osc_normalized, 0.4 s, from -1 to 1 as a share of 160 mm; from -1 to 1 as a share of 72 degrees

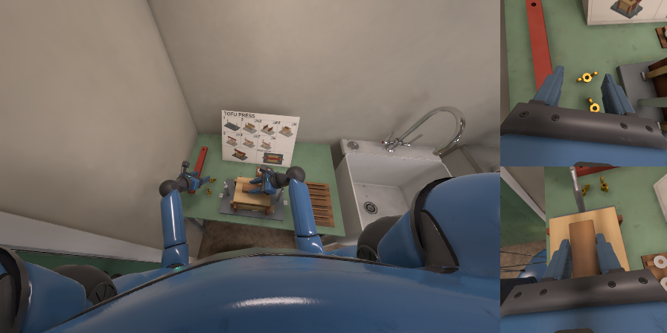R 427 -68 154, 20 72 -67, 97 -26 1, 40. L 551 181 103, 60 -39 -70, -55 -84 0, 60. Base. Camera 99 -10 870, 53 -7 -85, -14 -99 0

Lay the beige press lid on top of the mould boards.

[-0.005, -0.007, -0.086, 0.000, 0.000, 0.000, 0.37, 0.000, 0.000, 0.000, 0.000, 0.000, 0.000, -0.28, 0.000, 0.000, 0.000]
